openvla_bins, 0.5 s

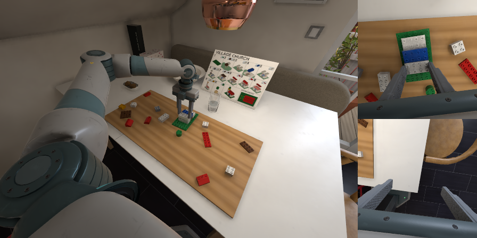R 471 169 175, 0 73 69, 78 43 -45, 128. L 32 -30 767, 0 73 69, 84 37 -39, 57. Base. Head 38 43. Camera 575, 0 -73 -69

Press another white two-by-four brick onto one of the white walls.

128 129 127 128 128 128 255 128 138 137 128 128 128 93 128 128 128 128 128
